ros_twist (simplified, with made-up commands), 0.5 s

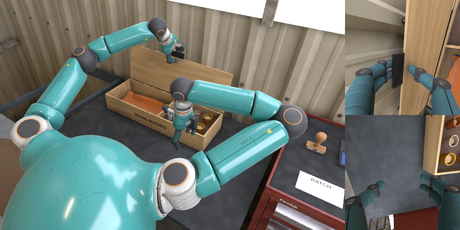R 348 -164 167, 17 -3 -99, 96 -20 17, 69, tips 0 -44 145, 12 42 147, -12 43 147. L 739 9 286, 64 -14 -76, -74 15 -65, 22, tips 0 20 146, 12 -19 147, -12 -19 147. Base. Camera -282 -340 789, 74 26 -62, 35 -94 2

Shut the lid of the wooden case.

right_twist: {linear: {x: 0.000, y: 0.000, z: 0.000}, angular: {x: 0.00, y: 0.00, z: 0.00}}
right_gripper: {position: 0.069}
right_thumb: {thumb_x: 0.000, thumb_y: 0.000, thumb_z: 0.000}
right_index: {index_x: 0.000, index_y: 0.000, index_z: 0.000}
right_middle: {middle_x: 0.000, middle_y: 0.000, middle_z: 0.000}
left_twist: {linear: {x: -0.048, y: 0.010, z: 0.006}, angular: {x: 0.00, y: -0.03, z: 0.00}}
left_gripper: {position: 0.022}
left_thumb: {thumb_x: 0.000, thumb_y: 0.000, thumb_z: 0.000}
left_index: {index_x: 0.000, index_y: 0.000, index_z: 0.000}
left_middle: {middle_x: 0.000, middle_y: 0.000, middle_z: 0.000}
cmd_vel: {linear: {x: 0.000, y: 0.000}, angular: {z: 0.000}}
